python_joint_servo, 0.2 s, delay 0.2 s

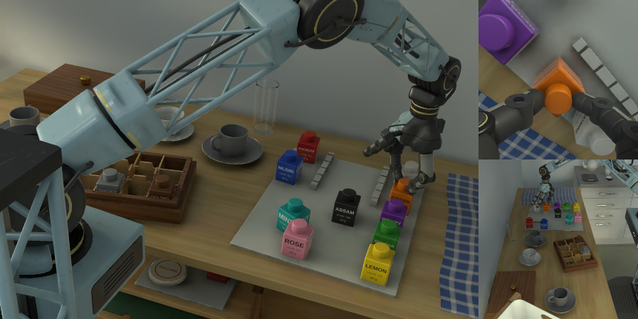R joints 42 57 17 68 -16 57 -70, 767 -465 90, 1 0 -100, 69 72 1, 28, tips 0 -27 175, 30 121 160, 0 25 177, -30 123 158. Torso joints 582. Base. Camera -494 -529 849, 79 31 -53, 40 -91 7
arm.servo_j([0.741, 0.995, 0.296, 1.183, -0.285, 0.996, -1.223])
arm.gripper.move(0.028)
arm.move_thumb(0.000, -0.027, 0.175)
arm.move_index(0.030, 0.121, 0.160)
arm.move_middle(0.000, 0.025, 0.177)
arm.move_ring(-0.030, 0.123, 0.158)
torso.move(0.582)
base.move(0.000, 0.000, 0.000)

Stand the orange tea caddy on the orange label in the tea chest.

arm.servo_j([0.743, 0.984, 0.298, 1.183, -0.282, 1.007, -1.225])
arm.gripper.move(0.011)
arm.move_thumb(0.000, -0.016, 0.172)
arm.move_index(0.030, 0.109, 0.170)
arm.move_middle(0.000, 0.009, 0.172)
arm.move_ring(-0.030, 0.111, 0.168)
